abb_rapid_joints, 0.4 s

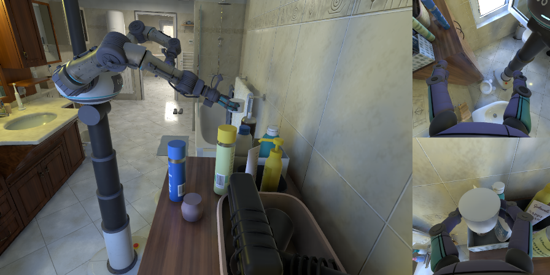R joints 125 27 23 72 36 19 24, 576 -277 242, 92 -12 -36, -13 -99 0, 43, tips 0 -29 96, 8 26 97, -8 26 97. L joints 147 33 30 99 8 -66 -24, 305 82 276, -22 -72 -65, -85 47 -23, 83, tips 0 50 96, 8 -49 97, -8 -49 97. Torso joints 659. Camera 436 -962 441, 6 90 -42, 100 -5 4
T_ROB_R: MoveAbsJ [124.8,26.8,22.9,71.7,35.6,19.1,24.0], vmax, fine, tool0;
T_ROB_R: g_MoveTo 43.2;
T_ROB_R: Set_thumb [0.0,-28.6,95.7];
T_ROB_R: Set_index [7.6,26.0,96.6];
T_ROB_R: Set_middle [-7.6,25.9,96.6];
T_ROB_L: MoveAbsJ [147.2,32.9,30.1,98.7,7.9,-65.9,-24.4], vmax, fine, tool0;
T_ROB_L: g_MoveTo 83.2;
T_ROB_L: Set_thumb [0.0,50.0,96.0];
T_ROB_L: Set_index [7.6,-49.4,96.7];
T_ROB_L: Set_middle [-7.6,-49.4,96.7];
Set_torso [658.8];

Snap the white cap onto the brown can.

T_ROB_R: MoveAbsJ [117.7,14.2,9.2,52.2,55.0,6.0,21.3], vmax, fine, tool0;
T_ROB_R: g_MoveTo 28.0;
T_ROB_R: Set_thumb [0.0,-0.5,86.6];
T_ROB_R: Set_index [7.6,3.8,90.7];
T_ROB_R: Set_middle [-7.6,2.7,90.1];
